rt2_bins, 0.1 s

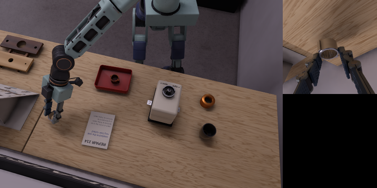R 591 -514 69, 40 -39 -83, 69 73 -1, 40. Base. Camera 854 -179 820, -42 4 -91, 4 100 3

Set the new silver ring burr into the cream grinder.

0 126 143 139 128 128 139 199 128 128 128
